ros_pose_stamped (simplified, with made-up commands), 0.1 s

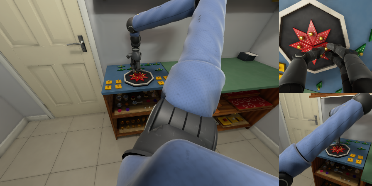R 494 -831 836, 1 0 -100, 84 -54 1, 2, tips 0 -13 176, 15 13 179, -15 9 177. Base. Head -64 39. Camera 90 -85 1271, 34 -69 -63, -90 -44 0
pose: {position: {x: 0.4939, y: -0.8309, z: 0.8357}, orientation: {x: 0.878, y: 0.478, z: 0.004, w: 0.001}}
gripper: {position: 0.0017}
thumb: {thumb_x: 0.0000, thumb_y: -0.0133, thumb_z: 0.1764}
index: {index_x: 0.0152, index_y: 0.0130, index_z: 0.1786}
middle: {middle_x: -0.0152, middle_y: 0.0088, middle_z: 0.1772}
base: {forward: 0.0000, left: 0.0000, turn_left: 0.000}
head: {pan: -1.112, tilt: 0.680}

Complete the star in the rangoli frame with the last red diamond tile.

pose: {position: {x: 0.4934, y: -0.8298, z: 0.8297}, orientation: {x: 0.878, y: 0.478, z: 0.004, w: 0.001}}
gripper: {position: 0.0002}
thumb: {thumb_x: 0.0000, thumb_y: -0.0100, thumb_z: 0.1751}
index: {index_x: 0.0152, index_y: 0.0087, index_z: 0.1772}
middle: {middle_x: -0.0152, middle_y: 0.0089, middle_z: 0.1772}
